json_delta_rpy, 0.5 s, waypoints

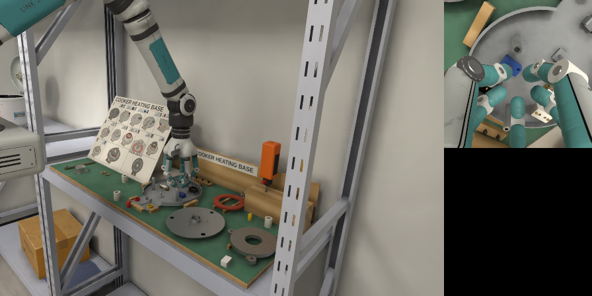R 574 -63 72, -2 -2 -100, 30 95 -2, 30, tips 0 -24 146, 21 -7 146, 14 18 146, -13 18 146, -21 -7 146. Base. Camera -56 -703 451, 77 58 -28, 62 -78 6

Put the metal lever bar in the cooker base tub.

{"arm": {"position": {"x": -5.3, "y": 3.5, "z": 6.0}, "rotation": {"roll": 0.1, "pitch": 0.2, "yaw": 0.0}, "grip": 0.22, "thumb": {"thumb_x": 0.0, "thumb_y": -0.8, "thumb_z": 0.0}, "index": {"index_x": 3.0, "index_y": -0.8, "index_z": 0.1}, "middle": {"middle_x": 1.0, "middle_y": 2.0, "middle_z": 1.0}, "ring": {"ring_x": -1.4, "ring_y": 2.4, "ring_z": 1.0}, "little": {"little_x": -3.4, "little_y": -1.3, "little_z": 0.5}}, "base": {"forward": -0.2, "left": 0.1, "turn_left": 0.0}}
